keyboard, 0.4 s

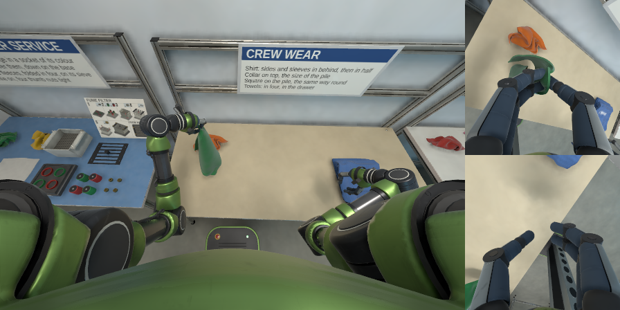R 552 740 247, 0 100 0, 53 0 -85, 26, tips 0 -22 146, 12 21 147, -12 21 146. L -158 561 464, 15 86 48, 89 -33 32, 0, tips 0 10 144, 12 -3 146, -12 -2 145. Base. Head 0 60. Camera 1828, 0 87 49, 100 0 0

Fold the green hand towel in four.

R> x1 L> a12 r1 s6 i2 e8 j1
